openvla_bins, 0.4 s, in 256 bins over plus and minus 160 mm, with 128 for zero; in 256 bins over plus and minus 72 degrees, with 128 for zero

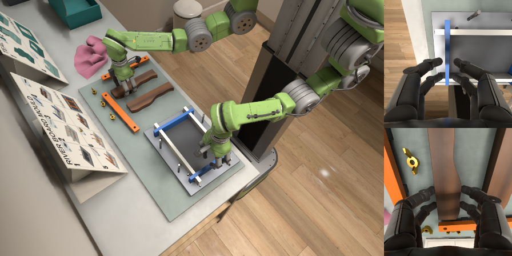R -291 -177 1175, -7 52 85, 63 69 -37, 47, tips 18 -31 147, 18 32 147, -18 31 146, -18 -31 146. L 72 101 933, -7 52 85, -58 -72 38, 20, tips 19 18 147, 18 -18 147, -18 -18 146, -18 17 146. Base. Camera 1789, 7 -52 -85

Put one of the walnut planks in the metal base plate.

129 125 123 128 128 128 61 128 135 125 128 119 124 128 119 124 128 138 124 123 130 126 128 128 128 40 128 128 128 128 128 128 128 128 128 128 128 128 128 128 128
